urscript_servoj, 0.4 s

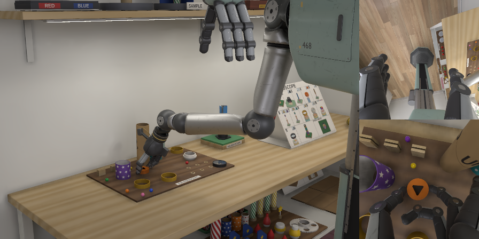R joints 7 0 55 85 11 -61 76, 394 -649 27, 27 -38 -88, -81 -59 1, 45, tips 0 -35 145, 23 104 128, 0 28 147, -23 -22 98. L joints 145 20 -119 104 -71 47 -102, 475 100 553, 0 0 -100, 0 -100 0, 126, tips 0 76 145, 23 -74 147, 0 -74 147, -23 -74 147. Torso joints 879. Base. Camera 894 872 634, -38 -89 -25, -92 39 0
servoj([0.1295, -0.0013, 0.9638, 1.4830, 0.1873, -1.0594, 1.3349]) # right
rq_move(164) # right
set_thumb([0.000, -0.035, 0.145]) # right
set_index([0.023, 0.104, 0.128]) # right
set_middle([0.000, 0.028, 0.147]) # right
set_ring([-0.023, -0.022, 0.098]) # right
servoj([2.5269, 0.3553, -2.0834, 1.8197, -1.2371, 0.8231, -1.7726]) # left
rq_move(0) # left
set_thumb([0.000, 0.076, 0.145]) # left
set_index([0.023, -0.074, 0.147]) # left
set_middle([0.000, -0.074, 0.147]) # left
set_ring([-0.023, -0.074, 0.147]) # left
set_torso([0.879])
set_base([0.000, 0.000, 0.0000])

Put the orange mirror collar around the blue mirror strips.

servoj([0.1260, -0.0027, 0.9611, 1.4996, 0.1918, -1.0734, 1.3323]) # right
rq_move(197) # right
set_thumb([0.000, -0.029, 0.144]) # right
set_middle([0.000, 0.022, 0.146]) # right
set_base([0.000, 0.000, 0.0003])
